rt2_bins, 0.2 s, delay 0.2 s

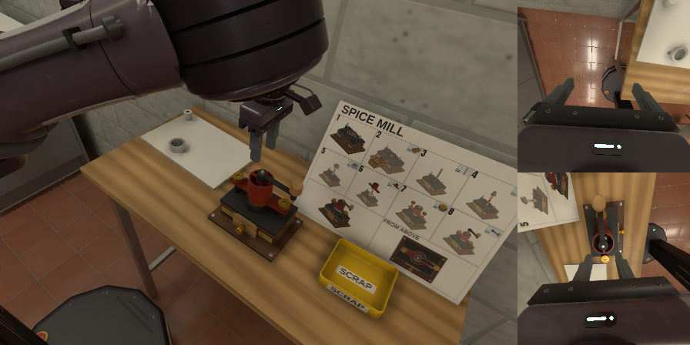R 449 -340 233, 0 1 -100, -100 0 0, 42. L 455 271 214, 0 0 -100, 0 -100 0, 110. Base. Camera 41 -599 625, 61 39 -69, 59 -80 7

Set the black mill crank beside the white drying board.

0 128 127 107 133 128 128 157 128 128 128 128 128 128 0 128 128 128
